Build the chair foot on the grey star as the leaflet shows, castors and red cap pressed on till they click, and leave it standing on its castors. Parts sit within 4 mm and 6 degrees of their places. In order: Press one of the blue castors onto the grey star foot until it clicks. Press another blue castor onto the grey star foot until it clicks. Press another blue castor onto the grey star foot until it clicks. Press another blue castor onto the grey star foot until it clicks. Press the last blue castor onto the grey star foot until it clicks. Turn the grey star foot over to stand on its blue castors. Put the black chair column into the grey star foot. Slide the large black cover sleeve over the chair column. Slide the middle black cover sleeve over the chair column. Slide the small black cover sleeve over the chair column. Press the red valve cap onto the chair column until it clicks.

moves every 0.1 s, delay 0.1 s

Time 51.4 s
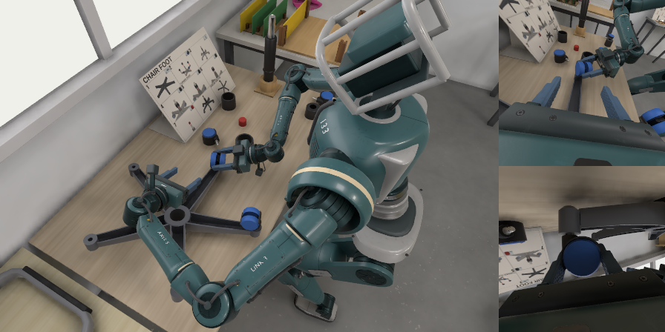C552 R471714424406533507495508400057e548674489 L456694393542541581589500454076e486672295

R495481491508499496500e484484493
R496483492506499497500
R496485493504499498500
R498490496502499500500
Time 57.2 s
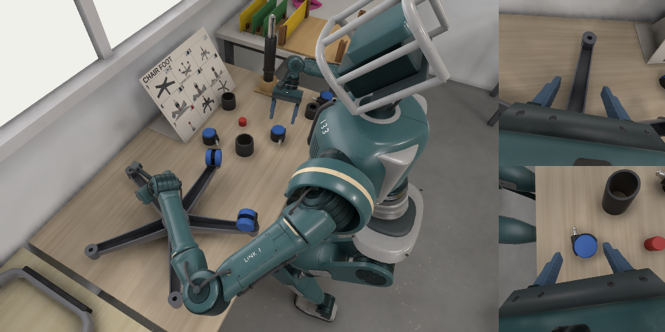C552 R534717477481584450406500535077e618684499 L423711392454576546571500571076e482668299

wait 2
R500504500 L499504501
R499508499 L498509503
R498516498 L496517505
R498521498 L494523507
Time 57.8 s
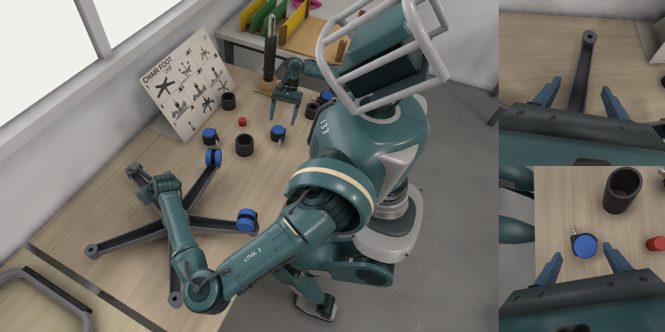C552 R534719477481584450406500535077e618685499 L423713393455577546571500571076e482669300

R498524497 L494527506
R497524496 L496526505500499500500e499508509
R496521494 L498521502
R496518492 L499515501
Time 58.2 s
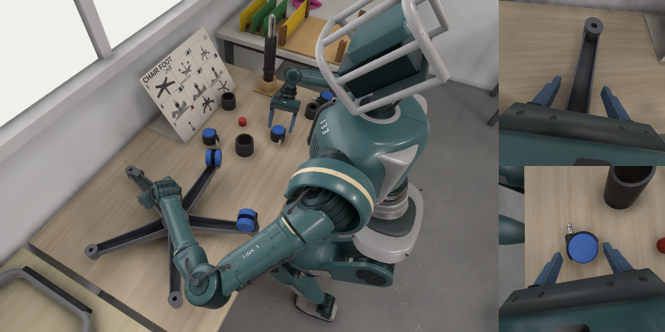C552 R533729475481585450406500535077e618688496 L421724395454577545570500571076e481673304

R497514493 L500508500
R498511494 L500503500
R499506497
hold
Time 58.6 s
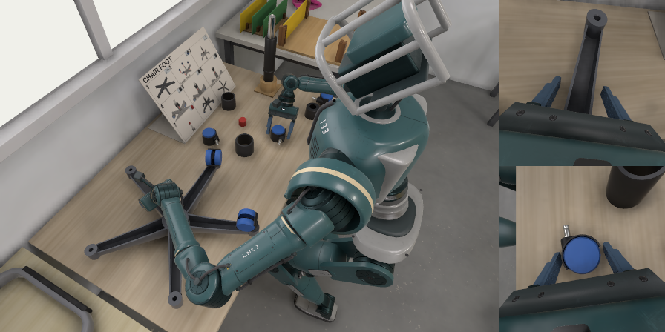C552 R532734472481585450406500535077e617691494 L420727395454577545570500571076e482675305

hold
hold
R500499500500500500460 L500500500500500500460
R500499500500500500460 L500500500500500500460
R500500500500500500460 L500500500500500500460
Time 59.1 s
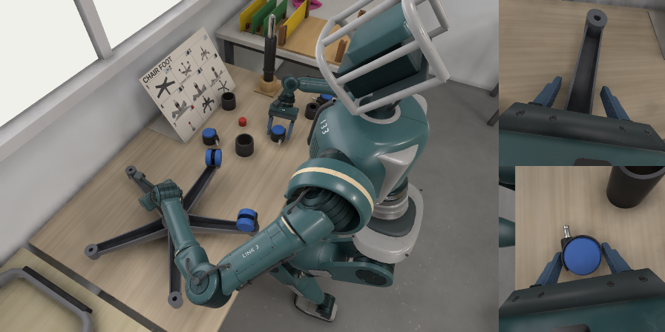C552 R532734472481585450406500535068e617692494 L420727395454577545570500571069e482675305

R500500500500500500460 L500500500500500500460
R500500500500500500490 L500500500500500500460
R500500500500500500490 L500500500500500500460
R500500500500500500490 L500500500500500500490
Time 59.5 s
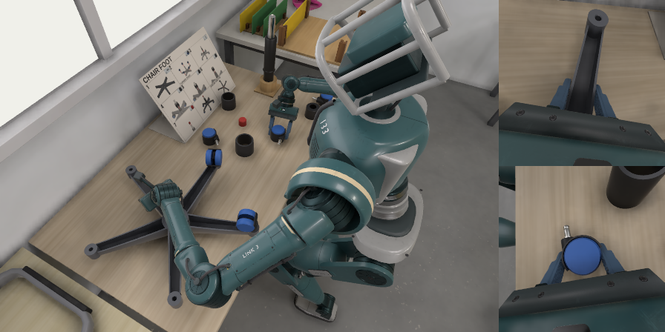C552 R532734472481585450406500535060e617692494 L420727395454577545570500571041e482675305

L500500500500500500490
R500497500 L500500500500500500490
R500491500
R500481500
R500470500
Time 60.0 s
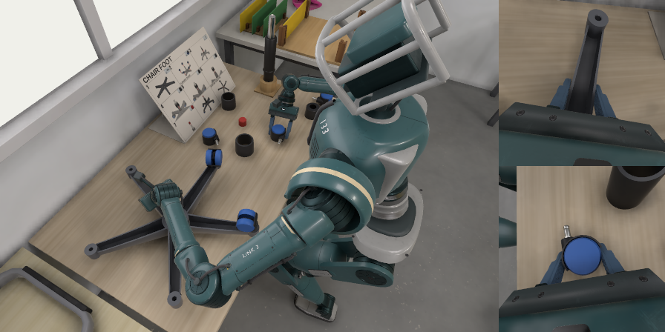C552 R532733472481585450406500535060e617691494 L420727395454577545570500571041e482675305

R500465500
R500467500500500499500
R500476500
R500489500500500500500
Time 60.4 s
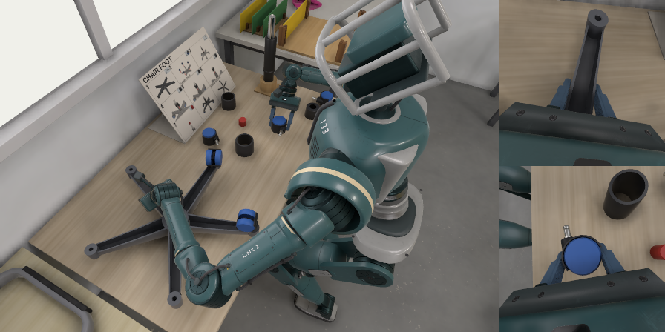C552 R532720472481585450406500535060e616687498 L420727395454577545570500571041e482675305

hold
R500500500
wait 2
R497499498501499502500 L502500502500503500500
R494497496503497504500 L505500505500506500500
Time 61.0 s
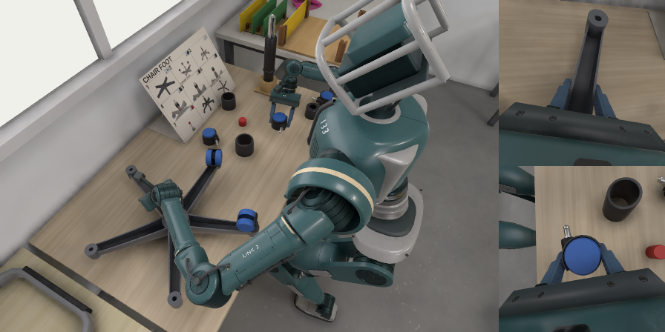C552 R532717472481585450406500535060e615687498 L420727395454577545570500571041e482675305

R489494492506495507500 L509500508500511500500
R484491488508493510500 L513500510500515500500
R480489486510492512500 L517500511500518501500
R479489485511491513500 L519500511500519501500
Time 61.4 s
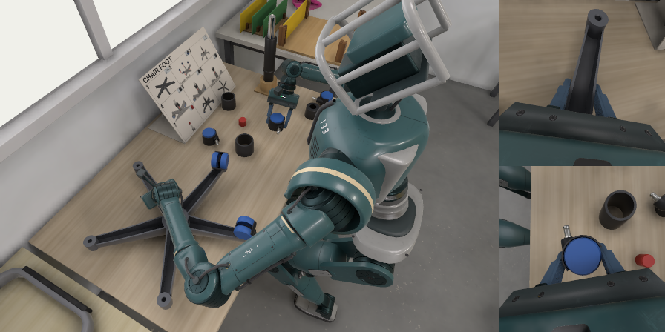C552 R527715469477586455405489529060e612688498 L424727398461577551580500560041e481674305

R479490485512491513500 L520500510500520501500
R479490485512491513500 L520500508500520501500
R478490485512491512500 L521500507499520501500
R478490485513491511500 L521500506499519501500
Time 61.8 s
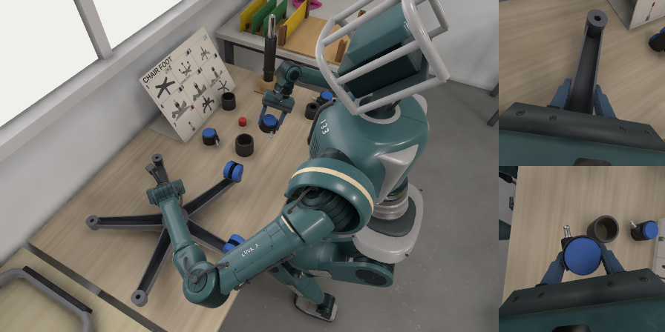C552 R518710463465588467406468513060e605690498 L433727403478576561594499535041e481672304

R479490485514491511500 L522500504500520501500
R480491485514491511500 L522500501500520501500
R479491485514490510500 L522500499500520501500
R478491485514491509500 L522501499500519502500
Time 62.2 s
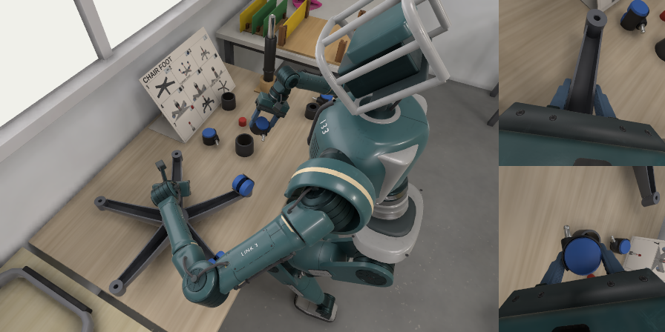C552 R510706456455587479412453492060e595693496 L442727405496576564600499507041e480672305

R479491485515491509500 L522501497500519502500
R480492485515491508500 L522501495499520501500
R479492485516491508500 L521501493499519501500
R479492485516492507500 L520501493500518502500
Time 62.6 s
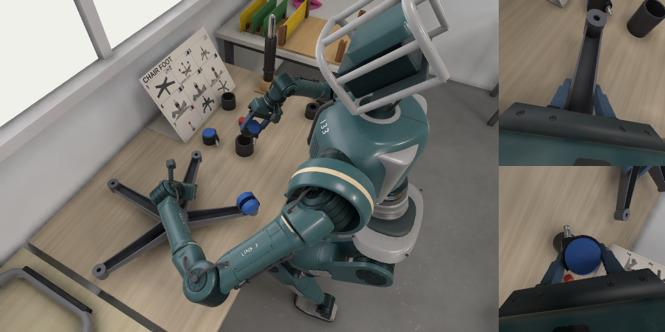C552 R501703450446584491421446470060e583694494 L452727404515576563597499478041e480673305

R479492485516492507500 L518501493500515502500
R479492486517492506500 L514501493500512501500
R479493486517492506500 L507501496500507501500
R480492485517493505500 L502502498500502501535
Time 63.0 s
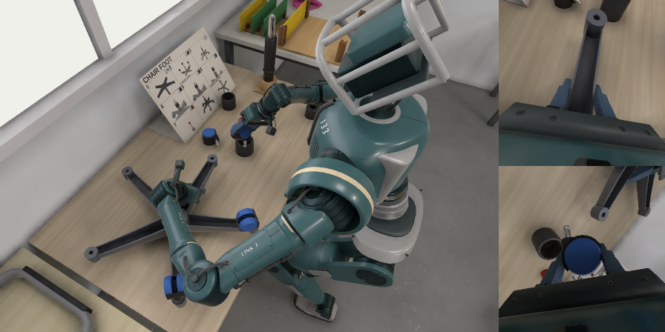C552 R492700443438579504431449448060e570693490 L459727402529576558590499456041e480673305

R480493485518493504500 L499501499502500500500
R479493485518493504500 L500500500504500499500
R479493485518493504500 L500497501506500497500
R480493485518494503500e472486488 L501493502508500496500
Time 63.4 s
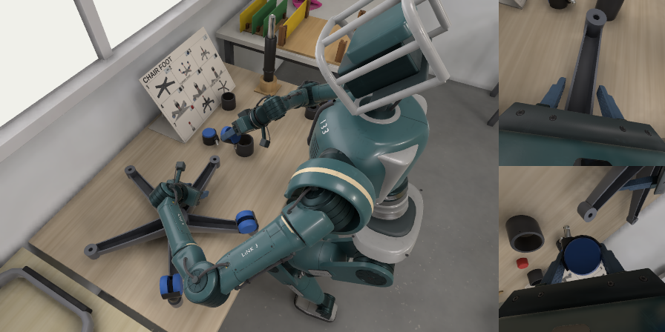C552 R483697437432572516441460430060e558690485 L460727401530575559589500454064e481673305

R480494485518494502500e472484487 L500483501510500495500
R480495485518494502500 L500472499511500494500
R480496485519495501500 L498461495512500494500
R481496486518495501500 L496455491512500494500
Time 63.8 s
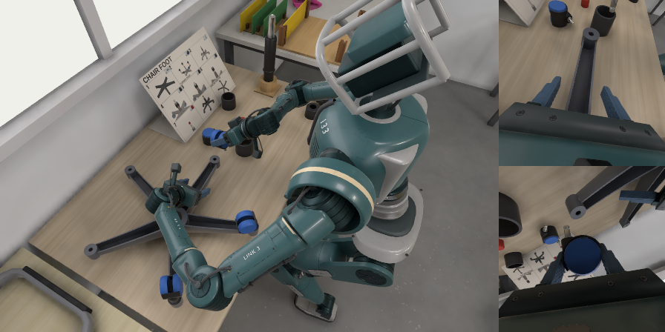C552 R475694430428563528449479417060e547684479 L460720402535564568589500454076e483674302

R484501488515496501500 L493453486512500494500
R488507491511497501500 L492455483511501494500
R493512494507498500500 L492461484510501495500
R497514497503499500500 L493470487508500496500
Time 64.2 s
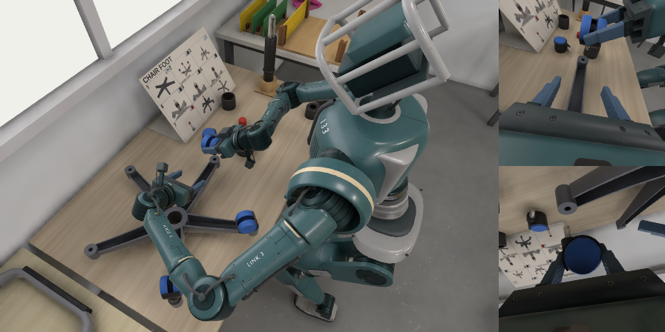C552 R468695425425554538454498411060e539680473 L457701396540548578589500454076e484670296

R499510499 L496483492505500497500
R500504500
hold
hold
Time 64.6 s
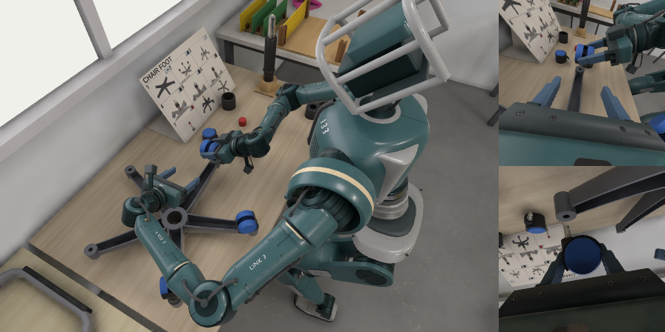C552 R467699424425553538455500411060e539681472 L455693393542541581589500454076e485669294

hold
R500502500
R500504499501500501500
R499507498e498500498
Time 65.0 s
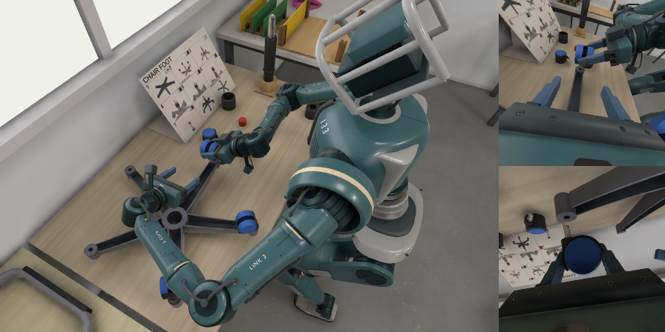C552 R467699424425553539455500411060e539682472 L455693393542540581589500454076e485669294

R499509497501501501500e498500497 Le499497499
R499510499
R500510499
R500512500
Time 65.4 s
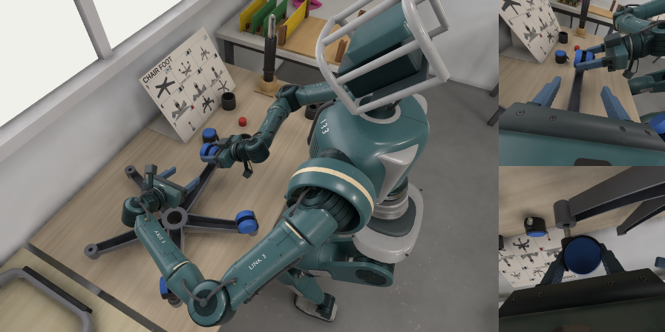C552 R467703424424552540454501411060e539682471 L455693393542540581589500454076e485668294

R501513501
R502514503497500502500
R503515505495500503500
R504517507493500503500
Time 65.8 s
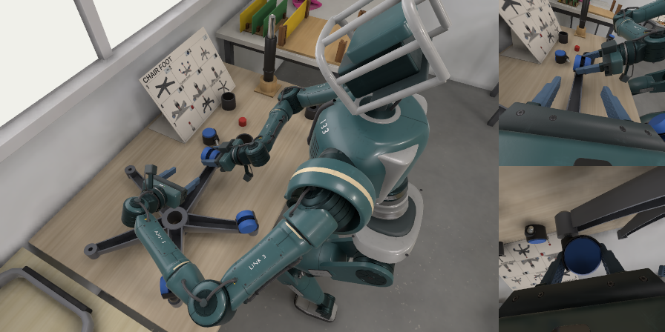C552 R467709424423552538454498411060e541685471 L455693393542540581589500454076e485668294

R504517507492500504500
R504517507492500504500
R504516506493500503500e513506510
R502515504495500502500e509504506
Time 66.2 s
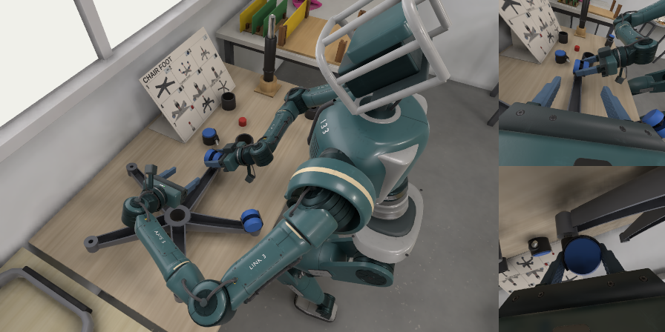C552 R469715427420550533455485412060e548689476 L455693393542541581589500454076e485668294

R501513502497500500500e505503502
R500509500
R500508499499500498500
hold
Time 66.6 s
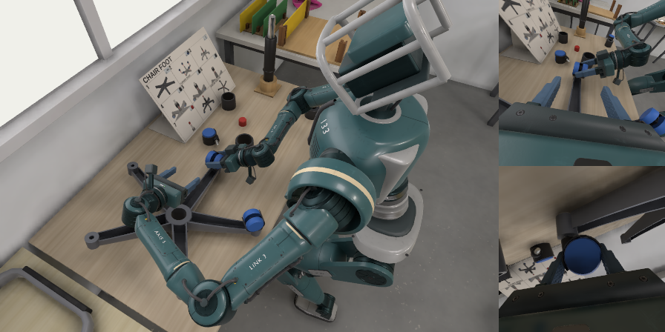C552 R469718428419549531455481413060e551690477 L456693393542541581589500454076e485668294

R500506499
R500501499500500497500
R500495498502500496500
R498487496505500496500
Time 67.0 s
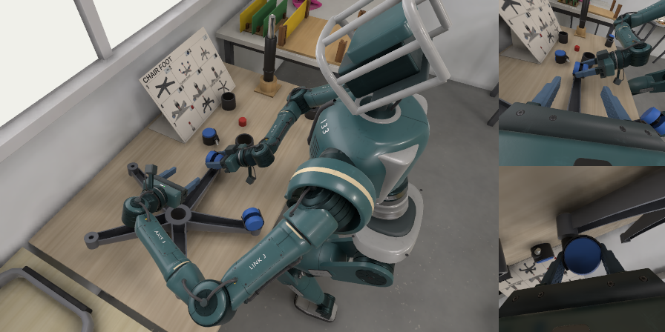C552 R469718428419550531455482413060e551690477 L455693393542541581589500454076e485668294

R497482494508500495500
R496480493509500495500
R495481492509500495500
R495482493508499496500e483487489
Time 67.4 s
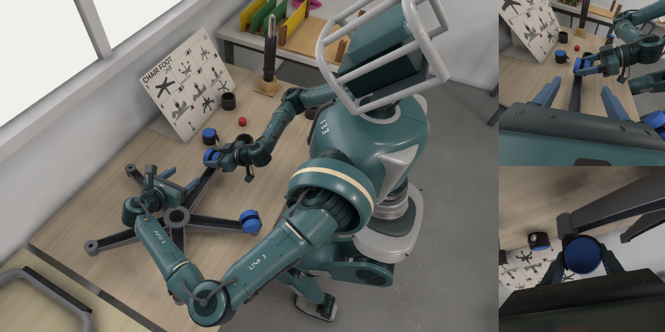C552 R468711425423552538453495412060e545687473 L455693393542540581589500454076e485668294

R496485494506499497500e486488492
R498491496504499499500
hold
hold
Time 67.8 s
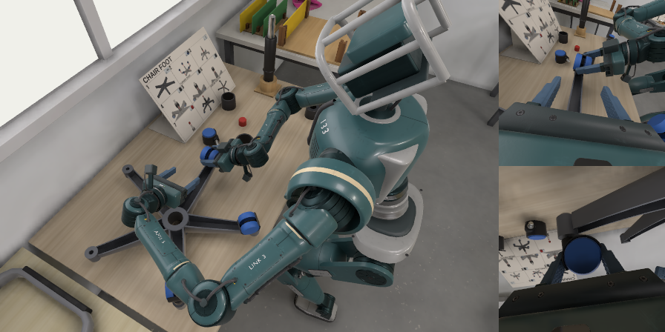C552 R467706423425552541454504411060e539683469 L455693393542541581589500454076e485668294

hold
R500501501 L498500500498498500500
R500502501499500500500 L496501501496496500500
R501503502499500501500 L492502501494492499500
R501504502499500501517 L488504500492489499500
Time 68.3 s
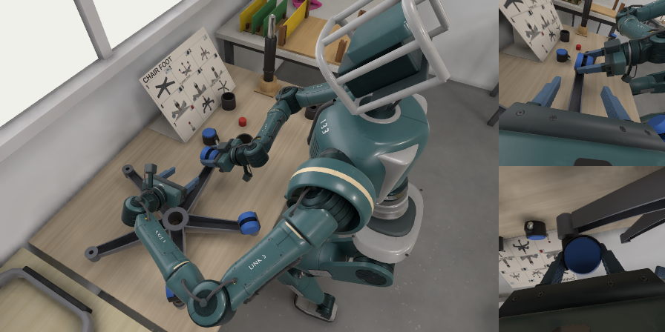C552 R467706423425552541454503411060e540683470 L455693393540543581590499457076e485668294

R501503501499500501500 L486505500490486499500
R500502500 L485505501489484499500
R500501500 L484506501490483499500
R501499500 L483507500490483499500
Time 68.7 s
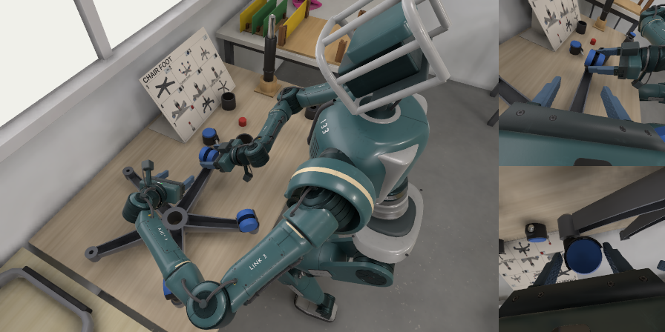C552 R467708424425552540454501411077e541684470 L449695393525553581597493475076e485664292

R505492498 L484508500491483499500
R509483495 L484508500491482499500
R513473492 L484508500492482499500
R515468491e492491498 L484508499492482500500
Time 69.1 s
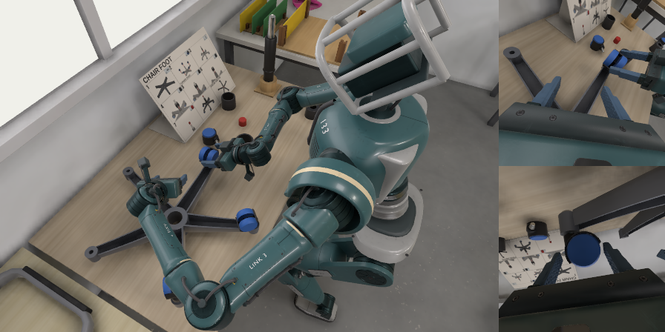C552 R469704423424552540454502411077e540684470 L442699393506564577599490501076e484661291

R515469492e491490497 L483509499493482500500
R512475494498501501500e493493496 L483510499494481500500
R507486496491506505500 L484511500494481500500
R502494498482513510500 L484510499495481500500
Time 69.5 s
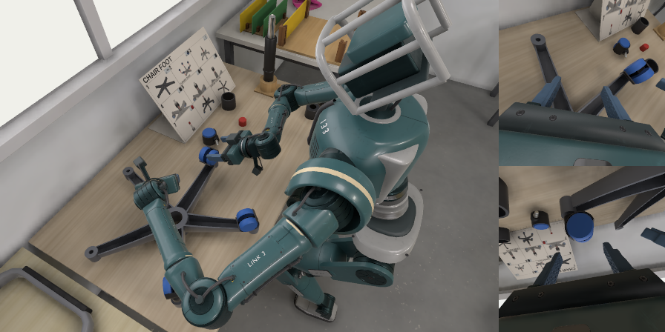C552 R475692420424552540454500411077e537681469 L435702393487572569596491528076e483660292

R500500499472520516500 L484510499496481501500
R500501500465524519500e515527486 L485512499496481501500
R500500500462525521500 L485512499496481502500
R500499499463525521500 L485512498497481502500
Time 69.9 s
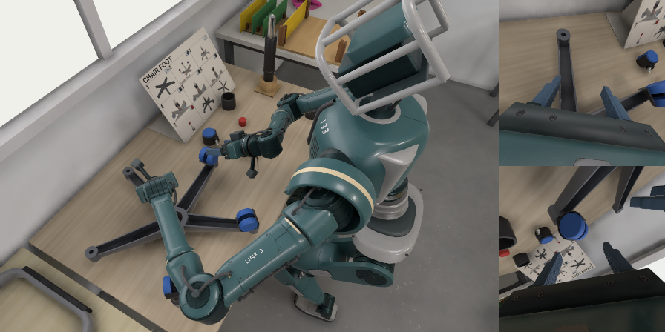C552 R475691419425552540437460434077e541689464 L429707392469576557585495553076e482661295

R500500499467523518500e515522481 L487511498498483502500
R501500500472520515500 L489509498498487501500
R505501505479515511500 L494505499499493501500
R511502510484511508500
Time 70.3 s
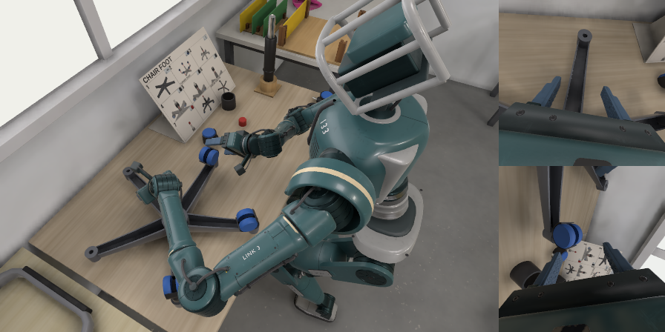C552 R475691419425552540438423485077e548698456 L423711392454577545570499572076e480664299

R521502519485509505500e528520499 L500500500
R529502528485508503500e541527494
R532504537485509501500
R530505543485509500500
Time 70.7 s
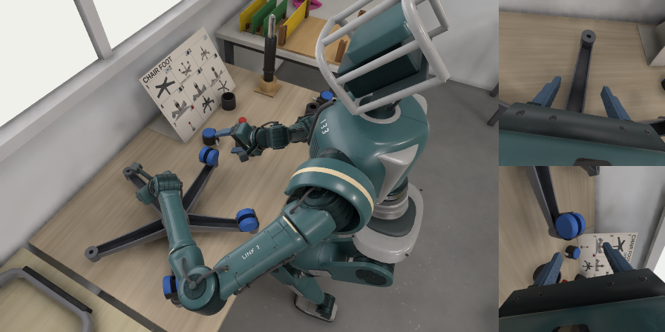C552 R483692427426556538445418513077e559707455 L423712391453576544568500573076e480664299

R524506548485509499500
R518507551485510499500e531506517
R514508552486510499500e527503517
R512507553486511499500e524503514
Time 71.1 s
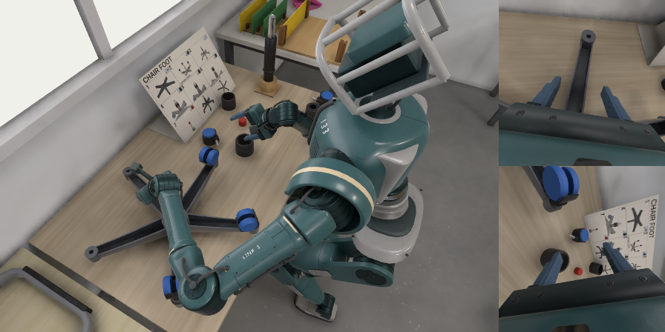C552 R494694447432564534447424538077e574712460 L423712391453576544568500573076e480664299

R514507552486511500500e523502511
R517506551486511500500e524501509
R523507549487512500500e525501507
R527506547488512500500e527499510
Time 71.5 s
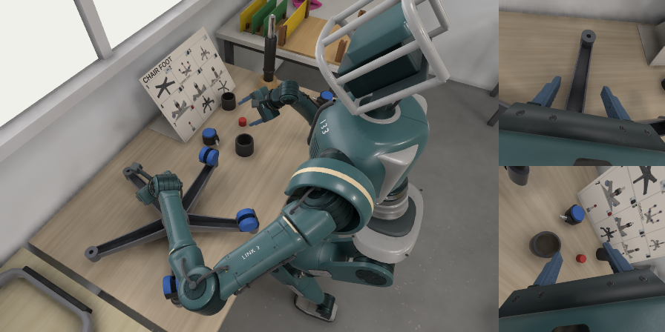C552 R500698469437572530455435561077e584713465 L423712391453576544569500573076e480664299

R531507544488513500500e528499510
R535506542488513500500e527499505
R539507539488513500500e526501499
R541507537488513500500e525501496
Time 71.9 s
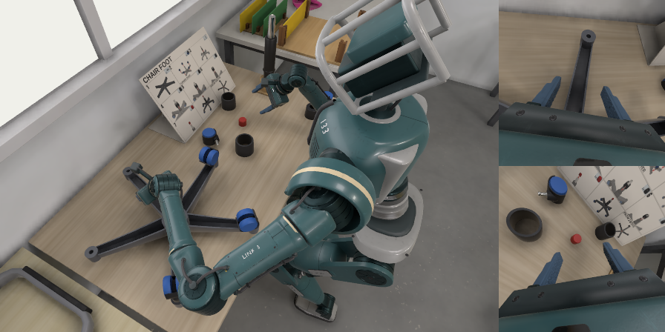C552 R513701488442577527468448579077e596713468 L423712391453576544569500573076e480664299

R543507534488514500500e523501494
R546507531488514500500
R548508525489514499500
R551509521489514499500e528497493
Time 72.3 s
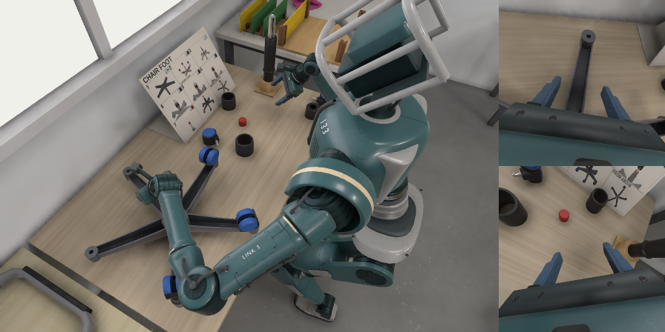C552 R531703502446581523484463592077e606713466 L423712391453576544569500573076e480664299

R552509517489514498500e537493495
R553509515489514498500e545488497
R554509511489514498500e546486492
R554509508490514498500e545485488 L500500500
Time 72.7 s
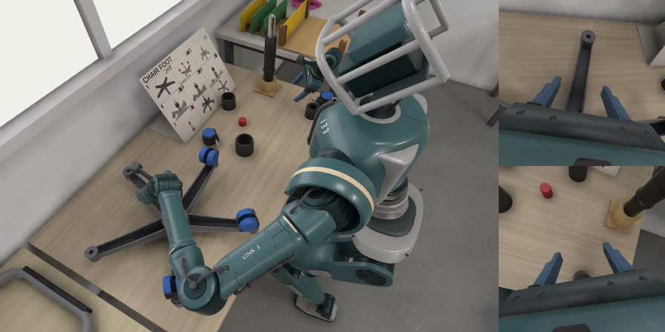C552 R553707510452586520503479598077e620710463 L423712391453576544569500573076e480664299

R553510509490514498500e536486486
R551511513490514498500e534484489
R547512520491512497500e526485497
R542512526493509496500e518486505
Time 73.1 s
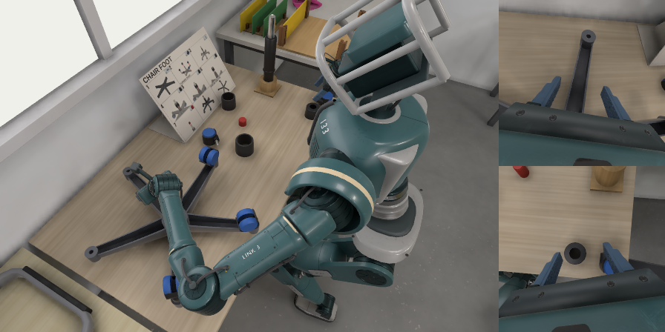C552 R575711514458589516523494597077e637704458 L423712391453576544569500573076e480664299

R534511527495505496500e518483510
R527509523497503496500e517482511
R515505513e509489507
R505502505499501499500
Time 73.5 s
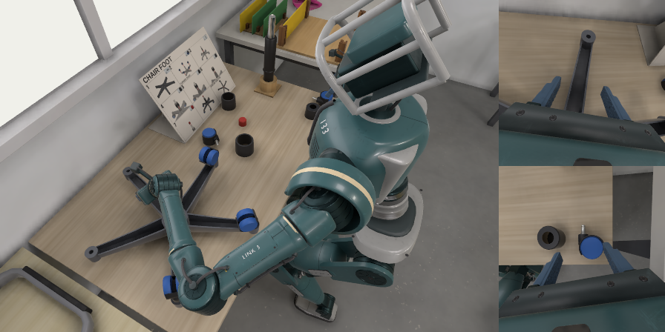C552 R591716525464592512532500595077e645698461 L423712391453576544569500573076e480664299

hold
hold
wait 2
R500500500
R500502500 L499502501
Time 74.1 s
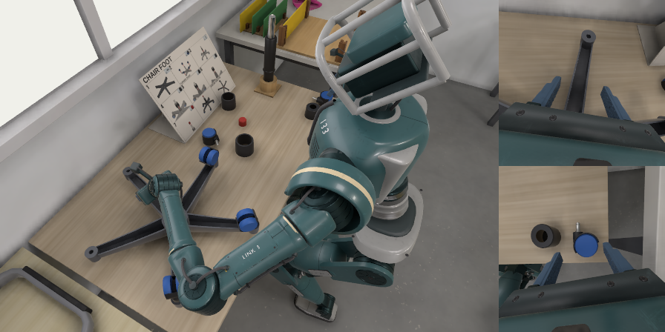C552 R592716526465593512532501595077e645697462 L423712391453576544568500573076e480664299

R500506501 L498506502
R501512502 L497513504
R501519503 L494521507500499500500
R500524504501501500500 L493526507
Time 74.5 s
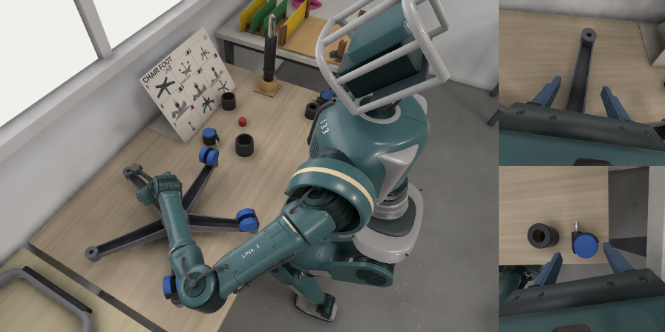C552 R592720526465593512532501595077e645697461 L421715393453576544568500573076e480665300

R498526504 L494527506
R497524504500501500500 L496525504
R496521504 L498520502
R495518503 L499513501
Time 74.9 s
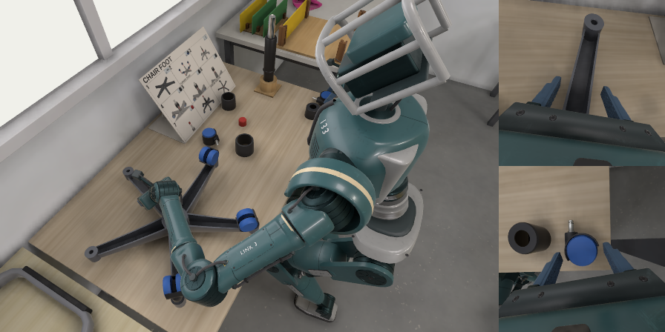C552 R591730528465593512534500594077e643700458 L419726395453577544568500573076e480671305

R495514502
R496509501
hold
R500501500
